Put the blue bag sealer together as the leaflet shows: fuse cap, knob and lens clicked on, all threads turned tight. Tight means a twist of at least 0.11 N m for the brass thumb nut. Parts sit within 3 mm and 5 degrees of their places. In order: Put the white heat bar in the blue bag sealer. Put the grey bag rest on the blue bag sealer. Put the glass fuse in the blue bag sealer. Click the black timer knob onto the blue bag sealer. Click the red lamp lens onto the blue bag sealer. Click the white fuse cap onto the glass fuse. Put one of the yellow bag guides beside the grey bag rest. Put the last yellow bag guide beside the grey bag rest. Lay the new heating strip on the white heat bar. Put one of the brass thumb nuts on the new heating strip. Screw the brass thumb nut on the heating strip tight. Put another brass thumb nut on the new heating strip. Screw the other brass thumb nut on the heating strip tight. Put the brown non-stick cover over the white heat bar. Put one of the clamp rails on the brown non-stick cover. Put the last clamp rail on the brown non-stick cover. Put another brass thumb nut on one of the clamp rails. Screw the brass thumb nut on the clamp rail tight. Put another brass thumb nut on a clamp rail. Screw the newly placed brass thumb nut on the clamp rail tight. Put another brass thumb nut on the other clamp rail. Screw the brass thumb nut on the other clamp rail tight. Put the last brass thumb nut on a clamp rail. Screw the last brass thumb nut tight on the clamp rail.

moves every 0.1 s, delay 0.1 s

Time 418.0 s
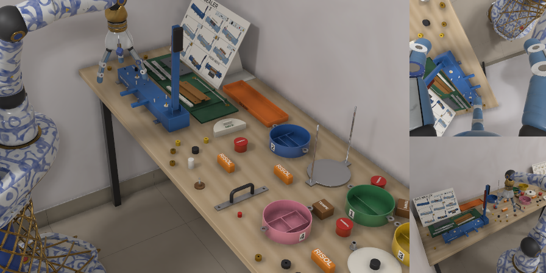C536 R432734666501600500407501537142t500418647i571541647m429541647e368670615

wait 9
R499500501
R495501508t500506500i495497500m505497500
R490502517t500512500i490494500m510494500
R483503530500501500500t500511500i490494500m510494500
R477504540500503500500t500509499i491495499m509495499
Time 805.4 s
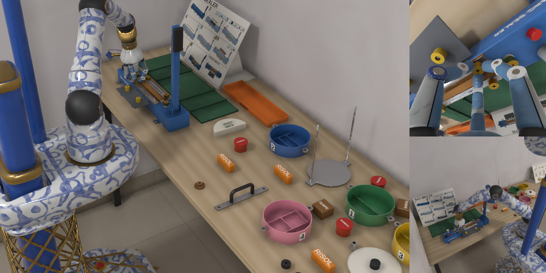C536 R428798763508600504574491567014t500485646i514508646m488508647e408692693

R499499501505555502500
R499499501506555502500
R499499501506555502500
R499499501505555502500
R500499501505555502500i490492494m511492493
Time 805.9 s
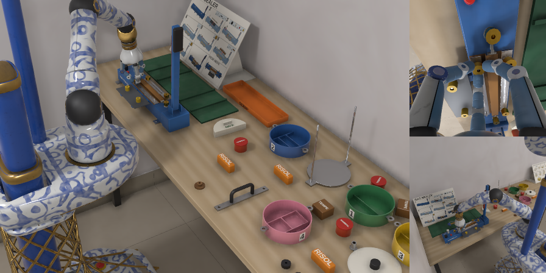C536 R427798763507600504594494466014t500486646i514509646m488508647e400694694

R500499501505555502500
R500499501505554502500
R500499500505555501500e481508502
R501499500504551501500
R501499500503531501500i488494494m510493495
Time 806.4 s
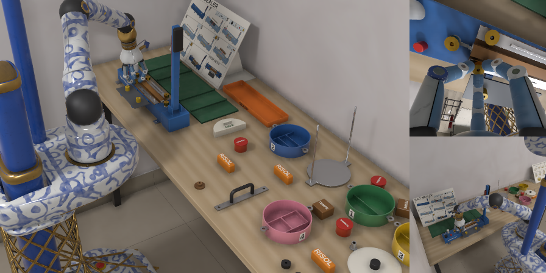C536 R427798763508600504519503402014t500485646i515508646m489508646e391698695

hold
Rt500507497i490495495m508494496
R501499500500500500500t500506498i492496496m506495497
Rt500504498i494497497m505496497
Rt500502499i498499499m502499499
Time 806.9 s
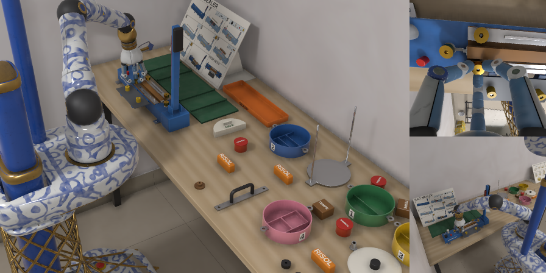C536 R427798763507600505510504401014t500485647i514508646m488507647e391698695

R500499500500497499500t500500499i501500500m500501500
R500499500499488499500t500499500i501500500m499501500
R501500500498477499500t500498500i502501500
R501500500497463498500t500498500i502501500m499501500
R500500500496451498500t500498500i502501500m499501499
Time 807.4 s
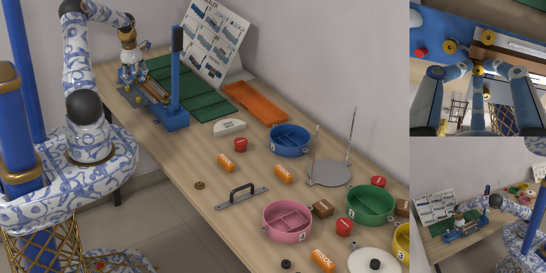C536 R428798763508600505544501410020t500482647i516509647m485509647e393696694

R500500500495447498500i501500500
R500499500495446498500
R500499499496446498500
R500500500496447498500
R500500500495447498500t500499500m499501500
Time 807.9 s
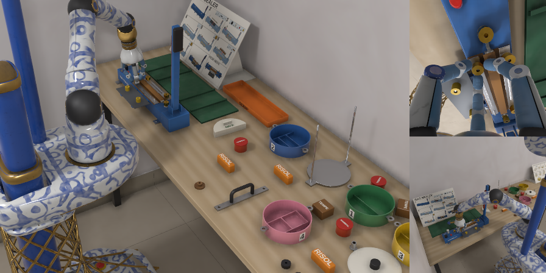C536 R428798763508600505599493492021t500481647i517509647m485510646e402693693

R500500500495446498500
R500500500496446498500m498500500e512497498
R500500500496446498500
R499500500495447498500
R500499500495447498500i500501500
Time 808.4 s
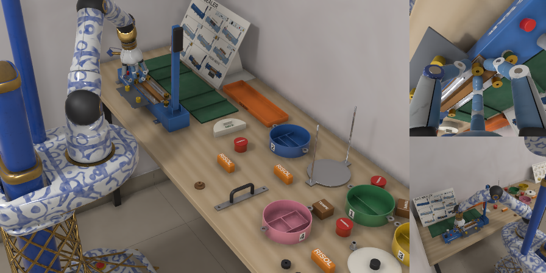C536 R427798763508600505556492582023t500480647i517509647m483510646e410692692

R501499500495446498500
R500500500495446498500
R500500500495447498500
R500500499496447498500
R500500499496446498500
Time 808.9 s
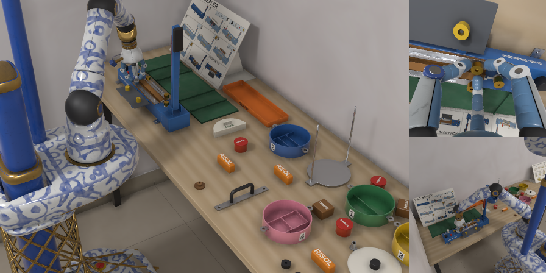C536 R428797763508600505457499590023t500480647i517510647m483510646e418691691

R500500500495446498500
R500500501495446498500
R500500500495447498500
R500499499496447498500
R499500500496450498500
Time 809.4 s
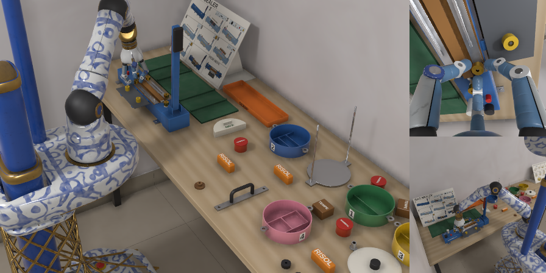C536 R428797763508600504401507508023t500480647i517510647m483510646e427693690

R500500500497469499500
R500500500499490500500
hold
hold
Rt500503500i498498500m502499500
R500500500500503500500t500505500i496497500m504498500
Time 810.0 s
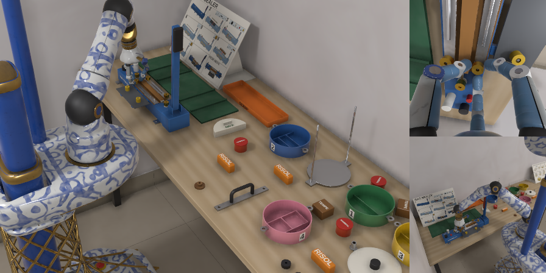C536 R428797763507600504402508481023t500480647i517510647m483510646e429694690

R500500500501512500500t500505500i496497500
R500500500502523501500t500501500i495497500m504498500
R499500499503537501500t500499500i499500500m504498501
R500500499504547501500m504498500
R500500500505551502500t500505498i494498497m503498498e483496502
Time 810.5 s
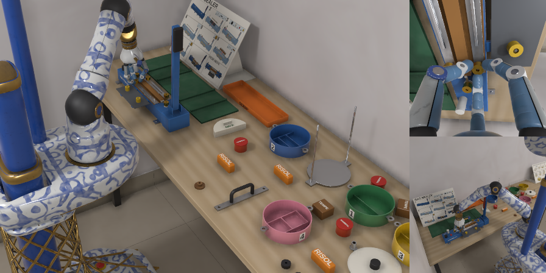C536 R428797763508600504404507526017t500482647i515508648m487508647e425693691

R500500500505552502500t500511496i488493494m509494494
R500500500504552502500t500515493i483490490m514490490
R500499500504552502500t500515493i483489490m515489490
R500499500504552502500
R500499500505552502500
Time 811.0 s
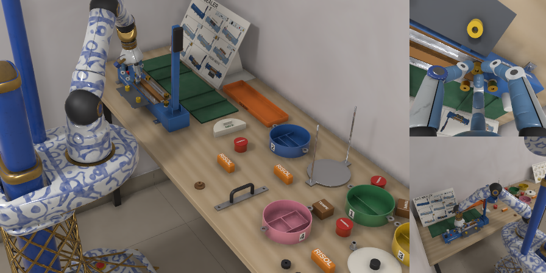C536 R428798763508600504470499595013t500484647i512507646m489509646e416692692

R500499499505552502500
R500499499504552502500
R499499500504552502500
R499499500504552501500m513486490
R499499500505552501500
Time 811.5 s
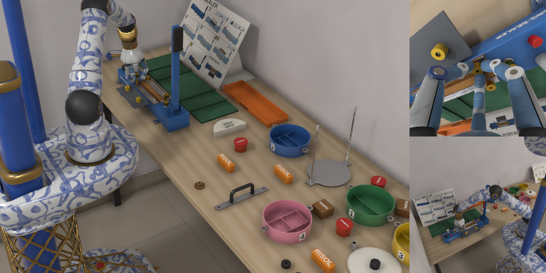C536 R428798763507600503565493576013t500485646i513506647m490511646e409692693

R499499500505550501500i482491489m511484490
R499499500504540501500
R499499500502528501500
R499499500502523501500
R499499500502523501500i481493489m510483491
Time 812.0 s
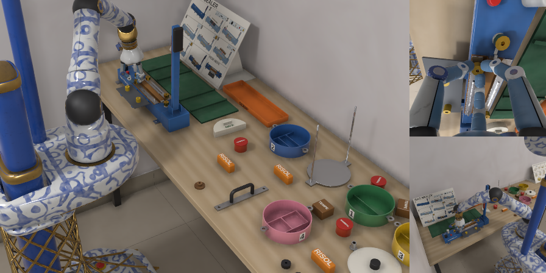C536 R428798763507600503599492509013t500485647i513506647m491511646e403693694

R499499500502523500500t500514493m508481491
R499499500502521500500
R499499499502516501500i481496490m508479491
R499498499501510501500
R498498499500508500500i482498491m507478491
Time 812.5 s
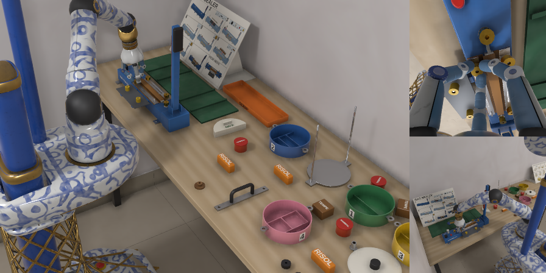C536 R428798763507600504596495472013t500485646i512504646m491512646e401694694

R498499499500508500500
R498499499501507500500i482499491
R498499499501507500500
R498499499501507500500i482500491m508477490
R499499499500507500500
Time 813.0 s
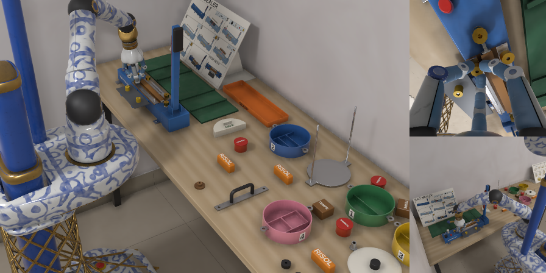C536 R428798763507600504591495458013t500485646i512504646m490512646e400694694

R498499498500507501500
R498499499501507501500i481501491
R500499500500499500500
hold
hold
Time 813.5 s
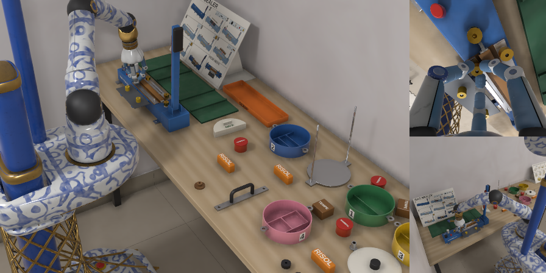C536 R428798763507600504588495452013t500485646i511505646m489512646e400695694

Ri482501492
R499500499
Rt500511494i488497494m510486492
R499499499500499500500t500504498i495500498m503495498
Rt500499500i501500500m499500500
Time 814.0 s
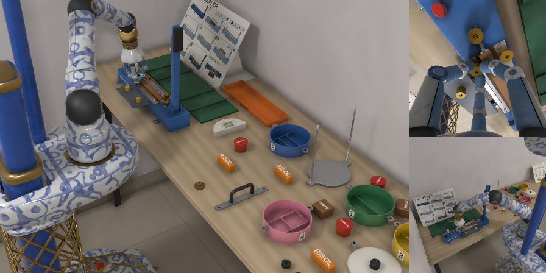C536 R428798763507600504588495453013t500485646i511505646m489512646e400695694

R499499499500499500500t500499500i501501500m498500500
R500497499t500498500i501502500m497500500
R500491500t500498500i501502500m497500500
R501481499500501500500t500495500i505504500m495501500
R504467497t500495500i506504500m494500500
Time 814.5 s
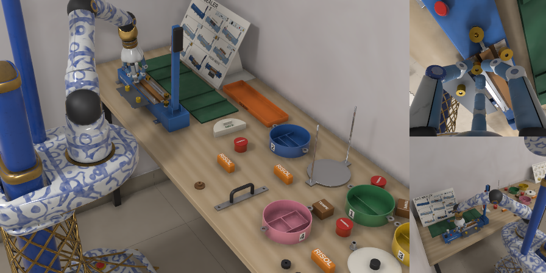C536 R428795763507600504588495454019t500482647i514507647m486513647e399692693

R509458494500499500500m495499500
R520461485499497500500i503502500
R530469477499496500500m498499500
R537476472499495500500m499499500
R539481470499493500500
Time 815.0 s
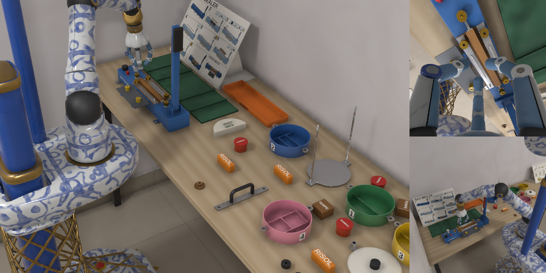C536 R439776756507600504590495457029t500477647i520511647m480512647e405681682

R540484470499490501500
R540485470499489501500
R540485470499489500500
R540485470499488500500
R540485470499488500500
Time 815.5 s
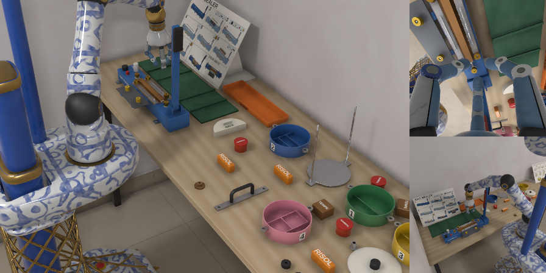C536 R461767739506600505597496476029t500477647i520511647m480512647e416674672

R541484470499489500500
R540484470499489501500
R540485471500488501500
R540486470499488500500
R540485470499489500500
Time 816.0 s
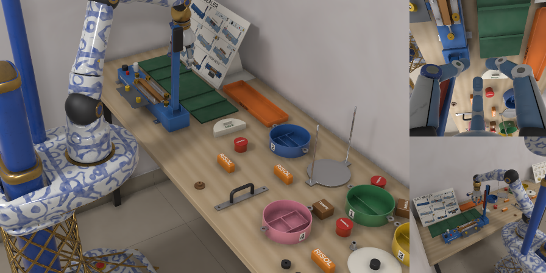C536 R484758722503600506600497499029t500477647i520511647m480512647e426671665

R540484470499489500500
R541485470499488500500e518504496
R540485470499488500500e519506497
R539486469499488500500e521506495
R537489466500488500500
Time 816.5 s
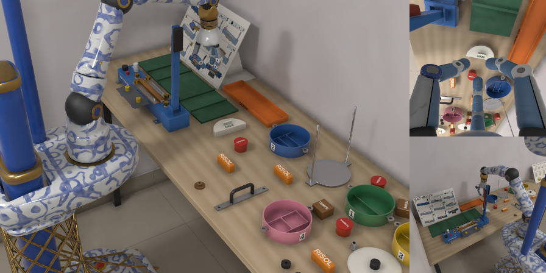C536 R507749706502600505598497522029t500477647i520511647m480512647e437673661

R534494462500488500500
R528499457499489500500
R521504453499489500500
R515509451499488500500
R510512451499488499500
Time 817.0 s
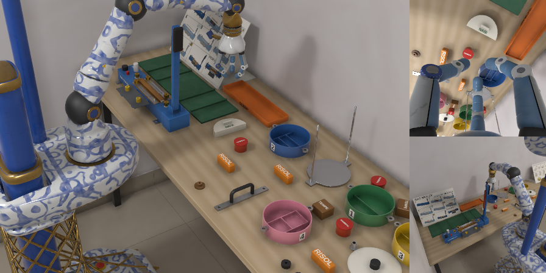C536 R523749682500600504590498544029t500477647i520511647m480512647e446674654

R508514451499489499500
R507514451499488500500
R507515451499488500500
R507515451499489500500
R506514450499488500500
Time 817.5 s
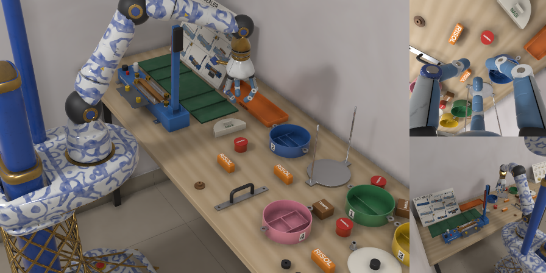C536 R527757655500600504578498563029t500477647i520511647m480512647e449673644

R506515450499488500500
R507515451499489500500
R507515451499489500500e513507487
R507515451499488500500
R507514451499488499500
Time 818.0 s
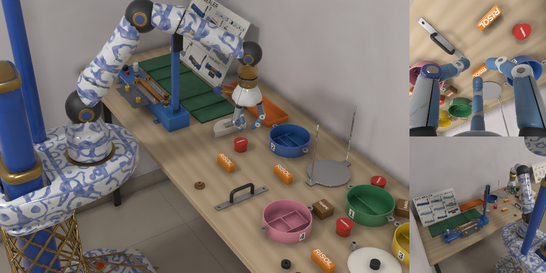C536 R531766627499600502561499579029t500477647i520511647m480512647e457676635

R507514450499489499500
R507515451500490500500
R507515451500492500500
R507515451499494499500
R506514454499496499500
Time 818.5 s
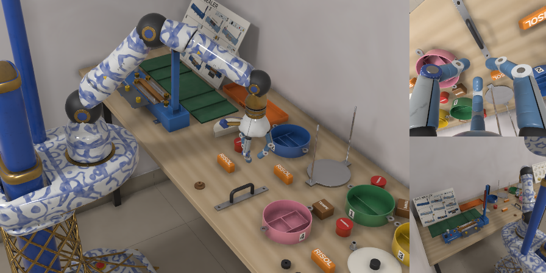C536 R536774599499600502545499589029t500477647i520511647m480512647e465683622

R506512459499497500500
R504509471
R502505482
R501502492
hold
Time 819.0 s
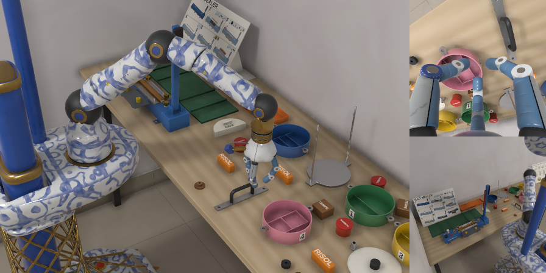C536 R538779582499600502542499591029t500477647i520511647m480512647e470689615

hold
hold
hold
B501494500
B504483500
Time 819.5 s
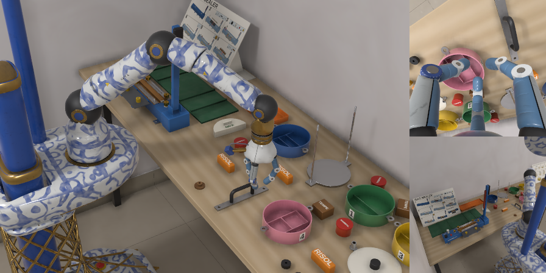C536 R538779582499600501542499591029t500477647i520511647m480512647e470689614

B507471500
B509461500
B510454500
R500500499 B511450500
B512448500
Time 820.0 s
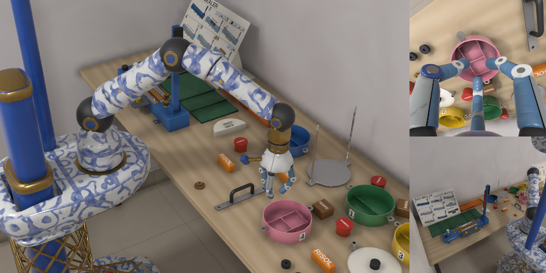C536 R553779567499600501542499591029t500477647i520511647m480512647e486689598

B512448500
B511452500
B509458500
B507467500
B505479500
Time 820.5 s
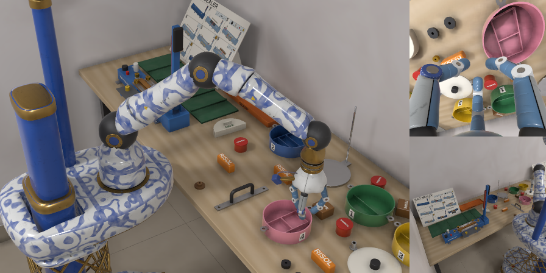C536 R571779547499600501542499591029t500477647i520511647m480512647e503689579

B503491500
hold
hold
hold
R502500493
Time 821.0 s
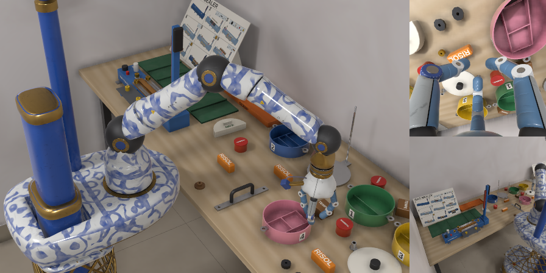C536 R574779545499600501542499591029t500477647i520511647m480512647e505689578

R503500485500498500500
R506501472500495500500
R509501462500492500500
R509507458499490499500
R509515459499489499500
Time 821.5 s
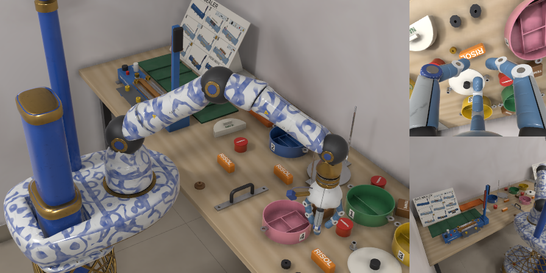C536 R577780531499600501533499594029t500477647i520511647m480512647e509698567

R507526467499489499500
R506536476499490499500
R503537486499493499500
R501534495500496499500
R500525499500498499500
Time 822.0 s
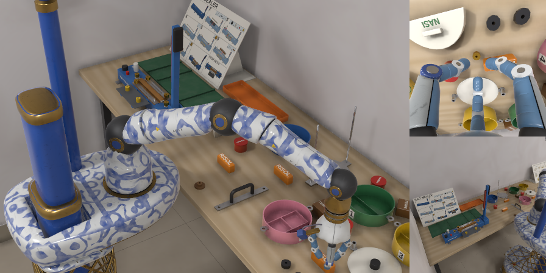C536 R580796517499600500517500599029t500477647i520511647m480512647e514712558

R500515500
R500507501
hold
hold
hold
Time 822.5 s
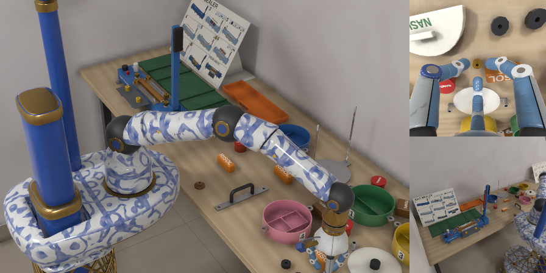C536 R580802517500600500516500599029t500477647i520511647m480512647e514713558

R503505501i499500500
R505511502t500504499i495498498m505497498
R506516502t500501500i499500500m501499500
R506518502t500503499i496498499m504498499
R504515501t500499501i501501501m499501501
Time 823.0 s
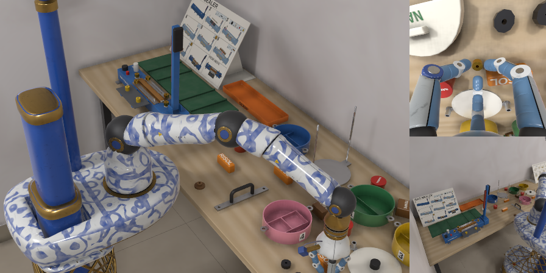C536 R582809518500600500516500599025t500479646i517510646m482510646e516719557

R502509500
R500505500
Rm499500500
hold
hold
Rt500506499i496497500m504498500
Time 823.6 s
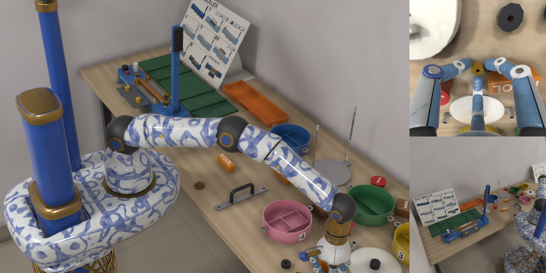C536 R583812518500600500516500599026t500478647i518511647m482511646e517721557

hold
Rt500506500i496497500m504498500
Rt500505500i495497500m504498500
Rt500499500i499500500m504498500
Rt500502499i497498499m502499499
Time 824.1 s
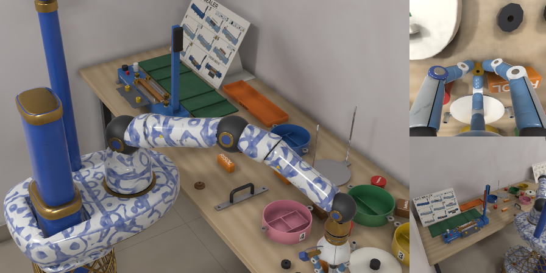C536 R583811518500600500516500599017t500484647i515509648m486508647e517721557

Rt500505497i493496496m505497497
Rt500508497i491495495m507496496
R500495500
R500486500
R500472500i493495496
R499458500m507495496
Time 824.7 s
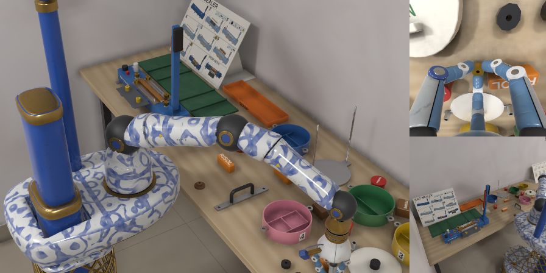C536 R583807518500600500516500599014t500486646i513508647m486508646e516717557

R497450503500499500500
R494449508500498500500
R487455518500497501500t500507496i491494495m509495495e488463519
R478465528500497501500t500508496i490494495m510494495
R472476536500496501500t500509496
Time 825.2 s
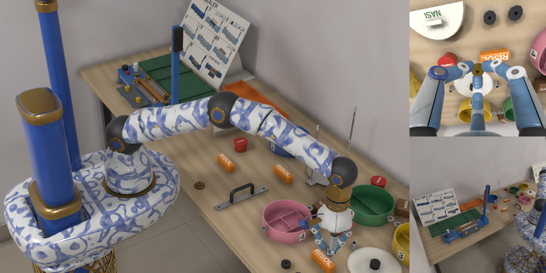C536 R579782524501600499512500599014t500485646i513508646m486508646e508697566

R469485540501495501500i490493494
R468491542501494501500
R467494543500493501500m510494494
R467494543500492501500
R467494543501492501500
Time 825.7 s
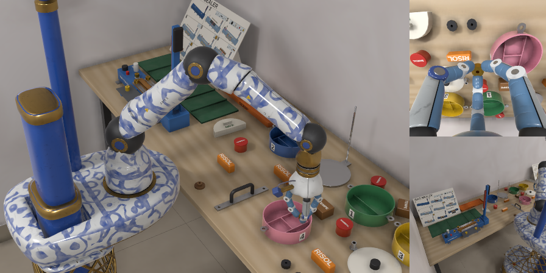C536 R561775546501600499501501600014t500486646i513507646m486508646e492676579

R467495543501493501500
R467495542501493501500
R468494543501492501500
R468494543500492502500
R468494543500493502500
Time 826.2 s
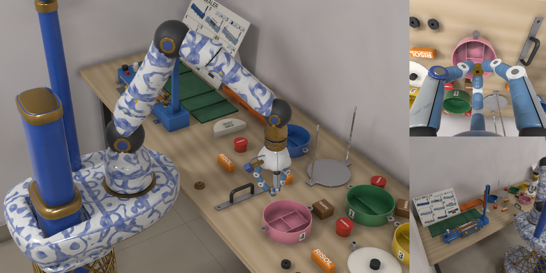C536 R543772570501600500486500599014t500486646i513507646m486508646e473665587

R468494543501493501500
R467495543501493501500
R467495543500492501500
R468494542500492501500
R468494542501493501500
